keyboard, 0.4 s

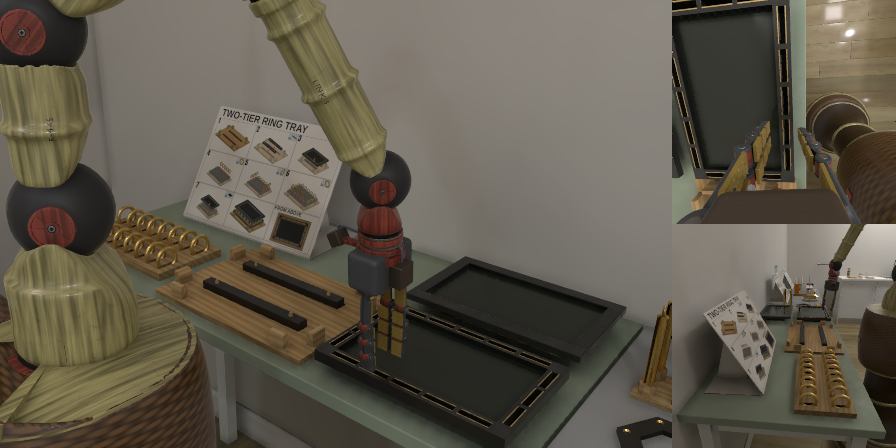R 77 564 901, 5 100 8, -64 9 -77, 44. Base. Camera 635, 1 37 93, 100 -2 0

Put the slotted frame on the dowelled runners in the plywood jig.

> d4 s9
